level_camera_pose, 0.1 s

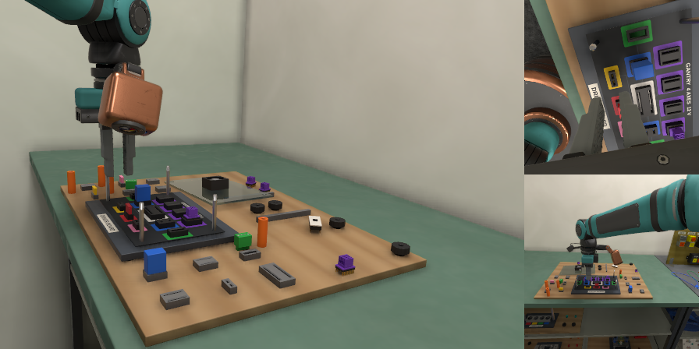R -216 158 660, 0 100 0, 85 0 52, 18. Camera 256, 1 23 97, 100 -5 0
R446540415500600500585500552018

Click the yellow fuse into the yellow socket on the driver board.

R436537429500600500585500553018
